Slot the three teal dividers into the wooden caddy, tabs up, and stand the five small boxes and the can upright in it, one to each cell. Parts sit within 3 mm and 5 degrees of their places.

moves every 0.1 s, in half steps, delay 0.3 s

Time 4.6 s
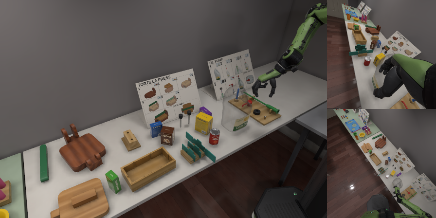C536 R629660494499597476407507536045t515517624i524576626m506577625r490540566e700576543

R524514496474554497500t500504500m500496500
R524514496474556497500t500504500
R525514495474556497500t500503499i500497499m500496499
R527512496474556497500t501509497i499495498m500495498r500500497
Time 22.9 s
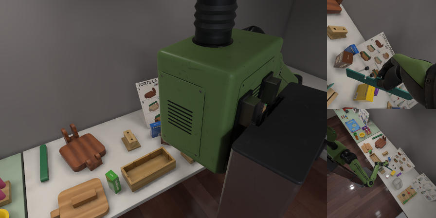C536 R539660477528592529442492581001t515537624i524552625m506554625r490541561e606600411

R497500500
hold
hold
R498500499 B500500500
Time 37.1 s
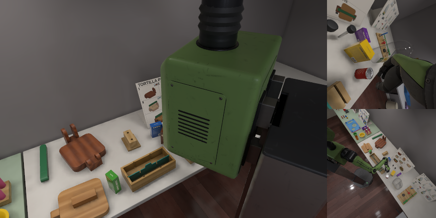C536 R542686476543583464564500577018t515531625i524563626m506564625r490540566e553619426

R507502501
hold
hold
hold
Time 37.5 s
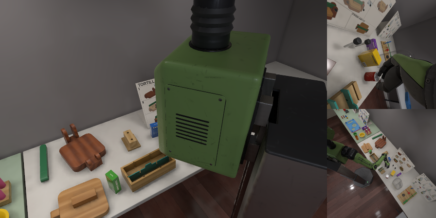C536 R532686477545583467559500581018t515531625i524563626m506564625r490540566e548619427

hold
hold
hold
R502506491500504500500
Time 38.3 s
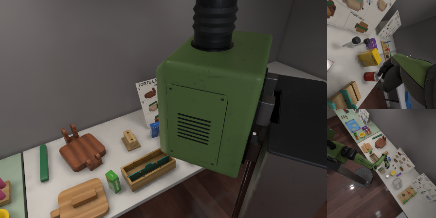C536 R533687476545583466561500579018t515531625i524563626m506564625r490540566e548620426

R514550429501526496500
R512548432502526494500
R510540441501522496500
R506526455501516496500
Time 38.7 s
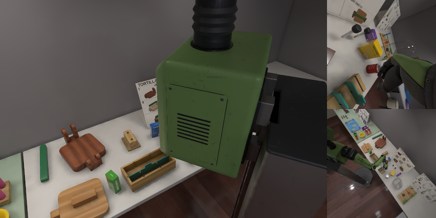C536 R535695465541582460571498570018t515531625i524563626m506564625r490540566e546624421

R506516471500510497500
R501508486
hold
R500500500500500500500
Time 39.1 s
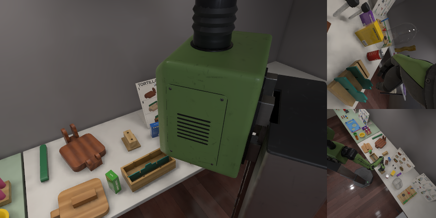C536 R536702454538581456580495559018t515531625i524563626m506564625r490540566e545627416

R500500500
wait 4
R500508500
R500520500499502502500
R500534500497502503500
R500540500498502506500
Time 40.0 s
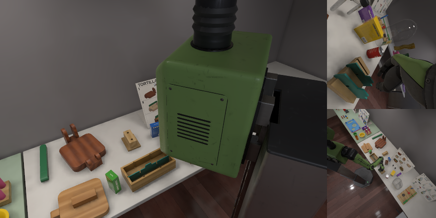C536 R537703453538581455581495558018t515531625i524563626m506564625r490540566e544627416

R500538500499502504500
R502530501499502504500
R500522500500502503500
R500516500500502503500
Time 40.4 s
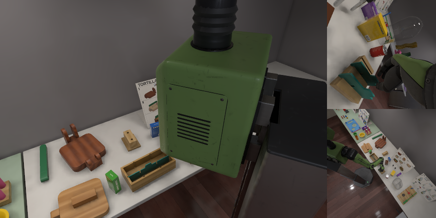C536 R537710453535581453582498557018t515531625i524563626m506564625r490540566e539627416

hold
R500502500
hold
hold
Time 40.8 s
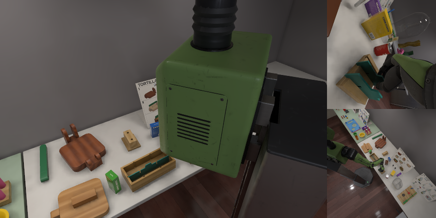C536 R537715453532582452583500556018t515531625i524563626m506564625r490540566e536627417

Rt500506500i500495500m500496500
Rt500507500i500494500m500495500
Ri500493500m500495500
Rt500506500i500493500m500495500
Rt500505500i500493500m500495500
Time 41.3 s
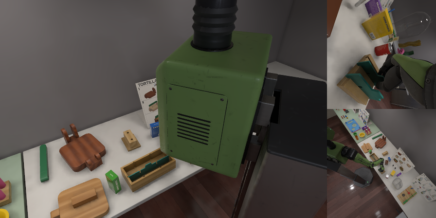C536 R537715453532582452583500556010t515535625i524559626m506560625r490540566e536627417

Rt500506500m500495500
Rt500501499i499498499m500494500
Rt501507498i498494498m500499499r500500499
Rt501508497i499495498r500500497
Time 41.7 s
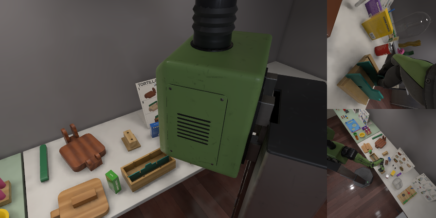C536 R537715453532582452583500556001t515538626i525554627m506555626r490540566e536627417

hold
Ri500497499m500499499r500500497
Rr500501498
hold
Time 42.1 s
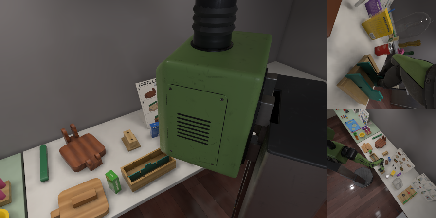C536 R537715453532582452583500556001t515537625i524552626m506554625r490540564e536627417

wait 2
R498492499500498500500
R498484499501498498500
R499474502501498496500
R497466503501498496500
R498450506501492496500
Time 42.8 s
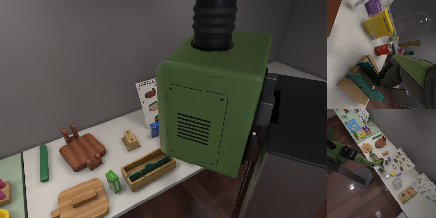C536 R537714453533582453583499556000t515538625i525552626m507554625r490541562e538627416

R497438516500486497500
R497436547499470504500i499499500r500500499
R493442577497456510500
R489444589494448511500
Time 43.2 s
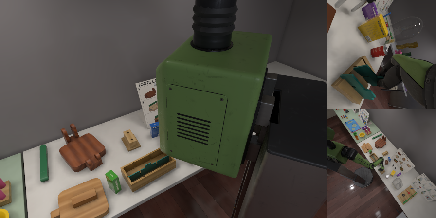C536 R536705454537581455580497560000t514538625i524551626m507555625r490541562e544626416

R484442585494446508500
R483440574496446505500
R482442566499448502500
R484448551500454500500
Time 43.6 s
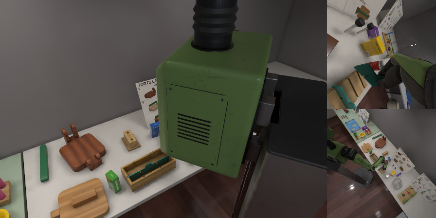C536 R535693470544583466558503581000t514538625i524552626m507555625r490541561e553621423

R483458540498462499500
R487470525498474499500
R490480518501484498500
R495490509500492500500
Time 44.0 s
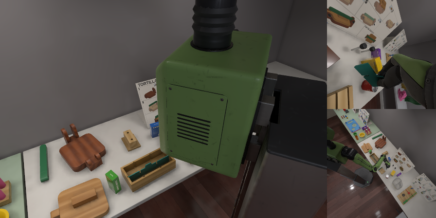C536 R532681483553583482526505597000t514538625i524552626m507555625r490541561e558615428

R499496502
R500500497500500500500
hold
R500500500t502508498m499497498 B500500501
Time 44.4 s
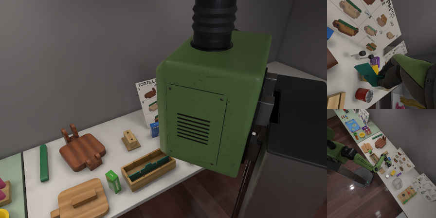C536 R530678487555582487515505599000t514538625i524552626m507555625r490541561e559613430

B497500507
B491500518
B484500531
R500498497 B479499543
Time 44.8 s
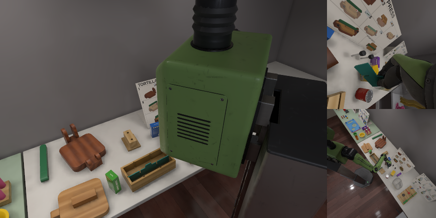C536 R530678486555582487515505599000t515538625i524553626m506555625r490541561e559613430

B473499554
B469498562
B465498569
R500498500500498500500 B462497576
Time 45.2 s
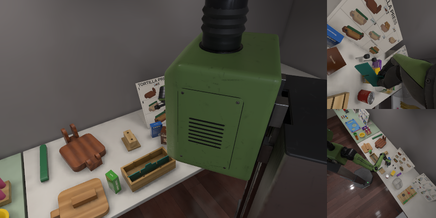C536 R521678483556582493505505600000t515539625i524553626m506555624r490541561e555614429

B460497579
B460497580
B461497578
B463497575
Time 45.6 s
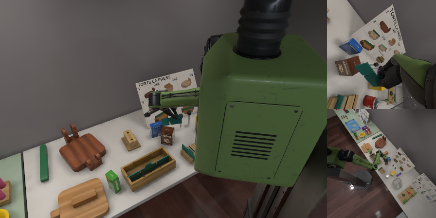C536 R504678473557582505484505599000t515539625i524553626m506555624r490541561e549613428

B465497570
B468498562
B473498552
B479499542
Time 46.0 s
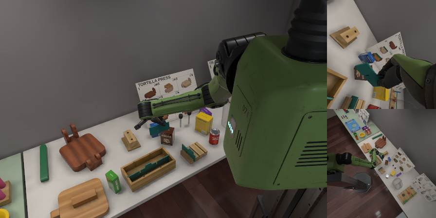C536 R488678459554582518462505592000t515539625i524553626m506555624r490541561e542613424

R500502500 B485499531
B491499518
hold
R500502500500502500500
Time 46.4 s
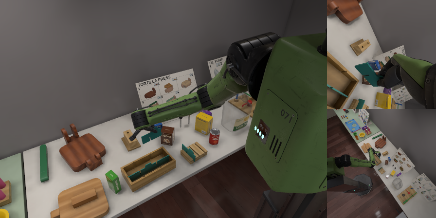C536 R481677448551582525449505586000t515539625i524553626m506555624r490541561e539613422

hold
hold
R500498500
hold
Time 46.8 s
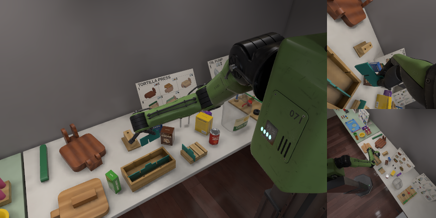C536 R480678446551582526448505585000t515539625i524553626m506555624r490541561e539613422

hold
hold
B500500500
hold
hold
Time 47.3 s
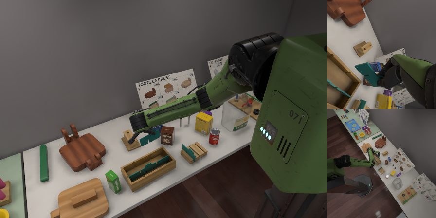C536 R480678446551582526448505585000t515539625i524553626m506555624r490541561e539613422

B500500504
B500500516
B500500528
B500500529
B500500517
hold
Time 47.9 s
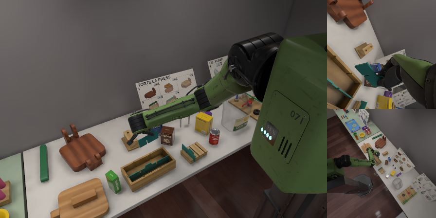C536 R475678443549582528445505583000t515539625i524553626m506555624r490541561e535613420

hold
hold
hold
hold
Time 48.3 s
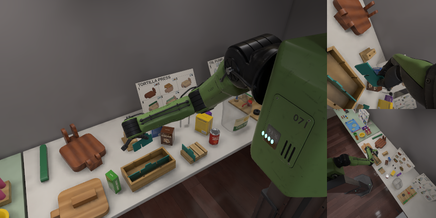C536 R472678439549582530442505582000t515539625i524553626m506555624r490541561e532613419

hold
hold
hold
R497506500497494500500
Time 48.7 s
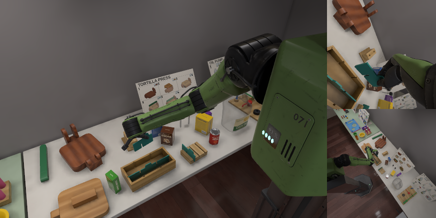C536 R472678439549582530442505582000t515539625i524553626m506555624r490541561e532613419

R492512501497486500500
R487520503494476501500
R483526502492466501500
R479534501490456502500
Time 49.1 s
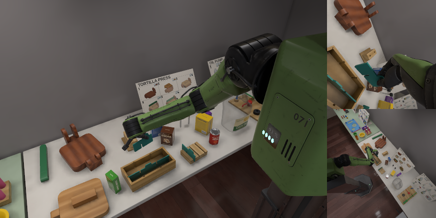C536 R471679439547583531439506579000t515539625i524553626m506555624r490541561e533613419

R474538497490448502500
R475538492490442502500
R476536488491440505500
R479532485492440506500
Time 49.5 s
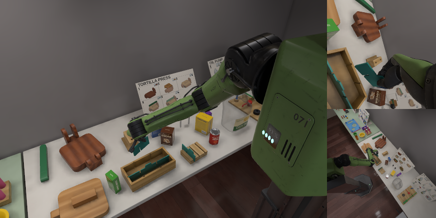C536 R466686440536585538418510557000t515539625i524553626m506555624r490541561e536613420

R482528480494440508500
R486522476495440509500
R492520472497440510500t500508498m500497499
R496514471495442512500
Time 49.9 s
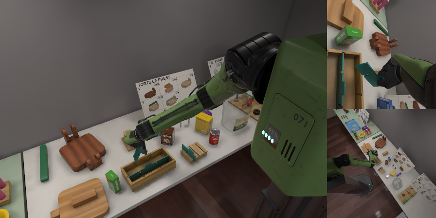C536 R461693437515588545402508517000t515539625i524553626m506555624r490541561e541612422

R500510469497444513500
R503506468499446514500
R507506469499452514500
R508514478498468512500
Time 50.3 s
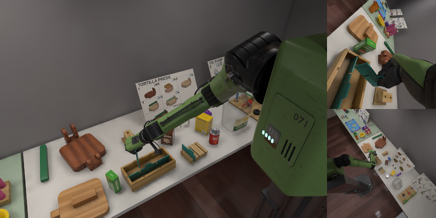C536 R458696431489589544403501475000t514539625i524553626m506555625r490541561e546610425

R506524487498482509500
R504528493501492506500
R501526496
hold
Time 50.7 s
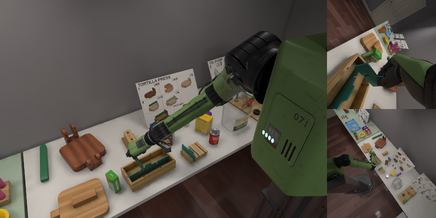C536 R459699427471588539413493452000t514539625i524553626m506555625r490541561e549611424

R501504498
hold
hold
hold
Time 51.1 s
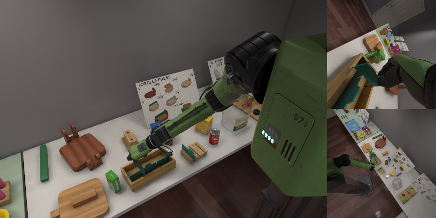C536 R459702426470587539413492451000t514539625i524553626m506555625r490541561e549613421

hold
Rt502508498
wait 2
R497500500500502500500
R495500503498504499500
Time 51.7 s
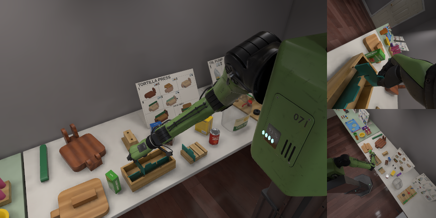C536 R459702426470587539413492451000t514539625i524553626m506555625r490541561e549613421

hold
hold
hold
R498498499500500500500
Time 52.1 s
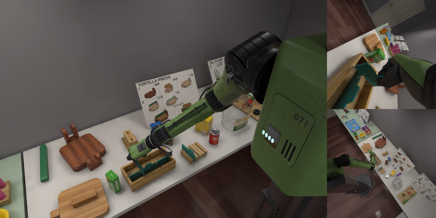C536 R459702427471587539412492452000t515539625i524553627m506555625r490541561e548614421

hold
hold
hold
R501502498
hold
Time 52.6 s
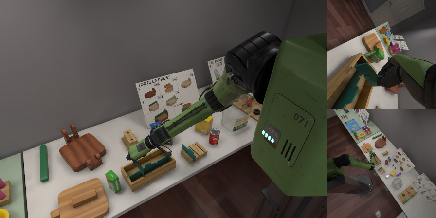C536 R458702427471587539412492453000t515539625i524553627m506555625r490541561e548614421

R501508498
R501512498
R501512498502500501500
R500508500
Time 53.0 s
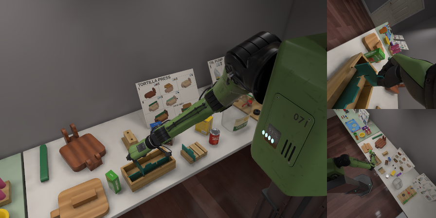C536 R458703426471587539412492453000t515539625i524553627m506555625r490541561e548614420

R499504502
R497502503
R499504504
R502508501
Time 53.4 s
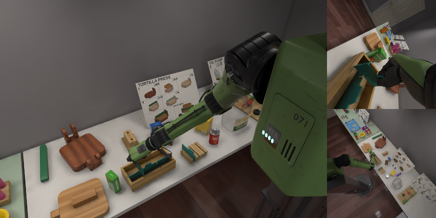C536 R458705426470587540412492452000t515539625i524553627m506555625r490541561e547616419

R501512498
R500514497502500501500
R500510497
hold
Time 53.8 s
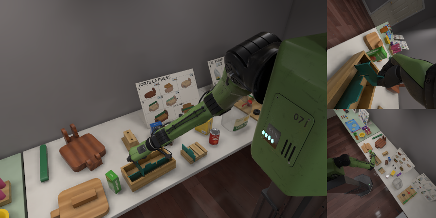C536 R458707427470587540412492452000t515539625i524553627m506555625r490541561e547617417

hold
hold
hold
hold
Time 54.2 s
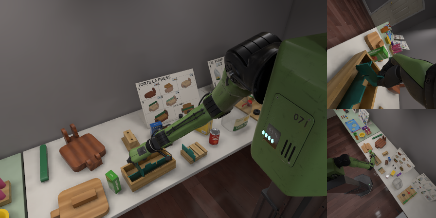C536 R458708427470587540413492452000t515539625i524553627m506555625r490541561e546618416

R500508500503498500500
R501518498
R500524497503500500500
R500524497503500500500
R501522498
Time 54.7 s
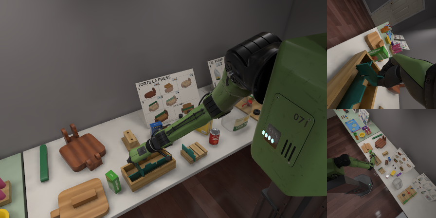C536 R458709427470586541413492452000t515539625i524553627m506555625r490541561e546619415

R501520498502500501500
R501516498
R500512500
R500506500
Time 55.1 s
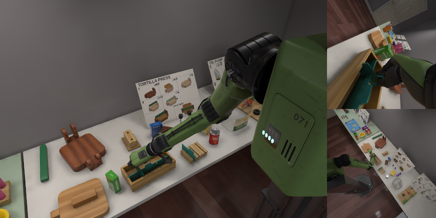C536 R459714426470585542413493451000t515539625i524553627m506555625r490541561e543621411

hold
hold
hold
hold
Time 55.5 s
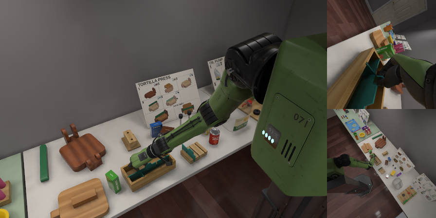C536 R459716426469585542413493451000t515539625i524553627m506555625r490541561e542622409

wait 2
Rt501504499i500498500m500498500
Rt501500500i500501500m500499500
Rt500498500i500501500m500502500
Rt500497500i500503500m500503499
Rt500496500i499504500m500504500
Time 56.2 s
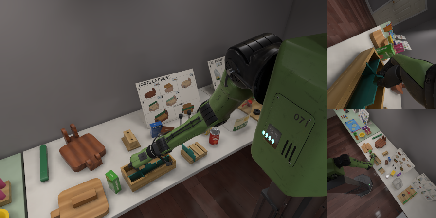C536 R459716426469585542413493452001t514538625i525554627m506555625r490541561e542622409

Rt500494499i499509499m500506500r500500501
Rt500496499i499506499m500503500r500499503
Rt501499499i500503499m500500501r500499504
hold
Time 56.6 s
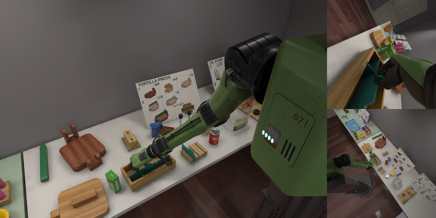C536 R459716426469585542413493452010t514534625i524558626m506560625r490541561e542622409

Ri500499500m500499500r500500502
Ri500499500
hold
hold
R499492502t500497500i500503500m500503500
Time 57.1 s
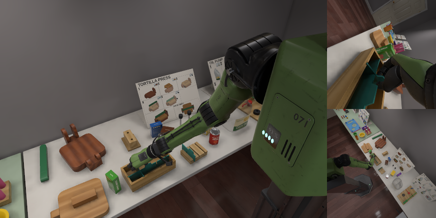C536 R459716426469585542413493452013t515533624i523561625m506560625r490540565e542622409

R500482503
R500470503t500498500
R497462503498502499500
R489456504493514496500
R482456506487528494500
